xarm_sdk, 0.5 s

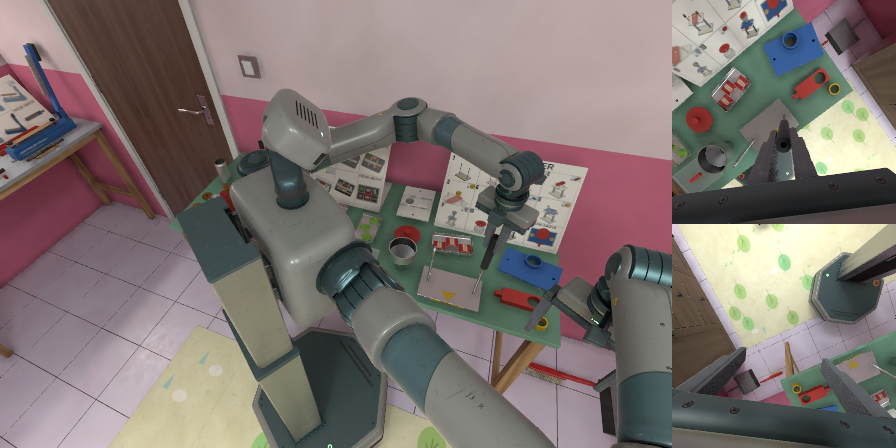R 346 -492 317, 0 0 -100, 0 100 0, 128. L 506 -218 257, 7 0 -100, 7 -100 0, 20. Base. Camera -127 -495 987, 34 60 -73, 83 -56 -7
right.set_servo_cartesian([346.4, -491.9, 317.1, 179.9, -0.1, 180.0])
right.set_gripper_position(850)
left.set_servo_cartesian([505.9, -217.5, 256.6, 179.8, -4.0, 4.3])
left.set_gripper_position(132)
base.move(0.0, 0.0, 0.0)

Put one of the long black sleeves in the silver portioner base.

right.set_servo_cartesian([346.6, -491.8, 317.2, 179.9, -0.2, 179.8])
left.set_servo_cartesian([506.0, -217.9, 152.5, 179.8, -3.9, 4.3])
left.set_gripper_position(0)
base.move(0.1, 0.1, 0.0)
